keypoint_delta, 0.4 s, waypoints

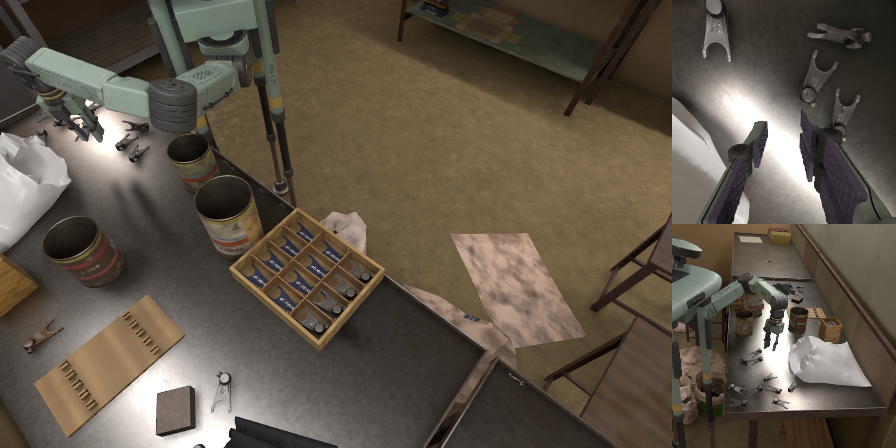R -688 743 823, 2 99 11, 99 -3 13, 33. Base. Camera 840, -1 82 57, 100 1 0

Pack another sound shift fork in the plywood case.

R404523616495498515496501503 B500500500
